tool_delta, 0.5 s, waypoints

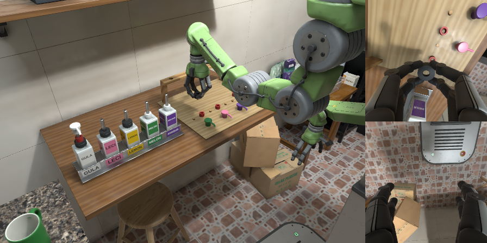R 553 872 929, 0 100 0, -85 0 -53, 126, tips 18 -74 147, 18 74 147, -18 74 147, -18 -74 147. L 45 564 988, 0 100 1, 81 0 -59, 11, tips 20 14 144, 18 -14 145, -18 -11 144, -18 12 144. Base. Camera 1584, -2 58 81, 100 3 0

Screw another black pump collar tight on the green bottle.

R500500500500500500500 L345466385499499437489t499483491i500526486m500524487r500475487 B500500500
